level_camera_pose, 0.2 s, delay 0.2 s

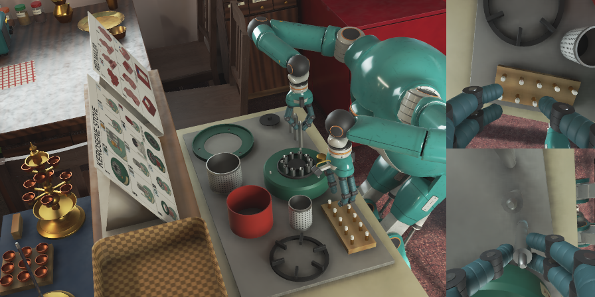R 147 1137 1619, -1 100 0, 99 1 12, 10, tips 0 -15 146, 12 14 147, -12 12 147. L 204 1046 1147, 1 100 0, -39 0 92, 35, tips 0 27 145, 12 -26 146, -12 -26 147. Base. Camera 1245, -6 60 80, 99 11 0
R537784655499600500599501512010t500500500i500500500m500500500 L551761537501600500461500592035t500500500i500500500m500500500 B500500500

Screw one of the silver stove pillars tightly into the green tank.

R537781655499600500599501516000t500508497i500494498m500496497
